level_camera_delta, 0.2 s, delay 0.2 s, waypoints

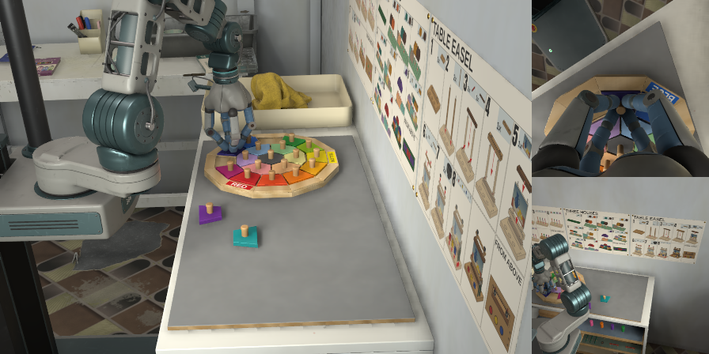R -103 607 1356, 2 100 1, 96 -2 28, 12, tips 0 -15 157, 16 0 157, 0 16 158, -14 0 158. Base. Camera 655, -2 46 89, 100 3 0

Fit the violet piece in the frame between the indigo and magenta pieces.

R500500500500500502517t500491500i507500500m500507500r491500500 B501500500
